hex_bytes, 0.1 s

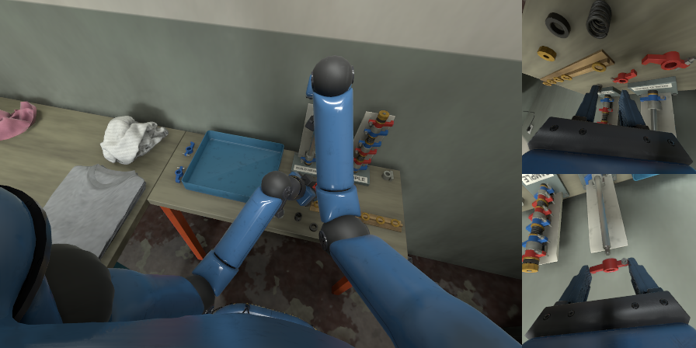R 178 435 563, 20 71 67, -96 0 29, 67. L 173 683 411, 60 71 36, -51 0 86, 39. Base. Camera 756, 0 82 57, 100 0 0

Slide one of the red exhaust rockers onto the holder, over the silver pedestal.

8008008008008008005EA80F7BE7ED85E80286696A800800800
